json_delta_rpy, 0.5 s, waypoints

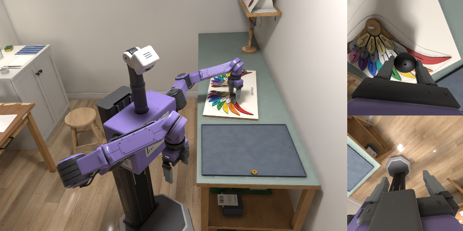R 376 -196 1151, 0 0 -100, 0 -100 0, 94. L 219 688 935, 1 -1 -100, 89 -45 1, 56. Base. Camera 785 -734 1893, -49 64 -59, 82 56 -6

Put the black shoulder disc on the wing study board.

{"right": {"position": {"x": 0.3, "y": -0.1, "z": 0.0}}, "left": {"position": {"x": -64.7, "y": 71.1, "z": -4.6}, "rotation": {"roll": 0.4, "pitch": 0.3, "yaw": 5.4}, "grip": 0.49}}
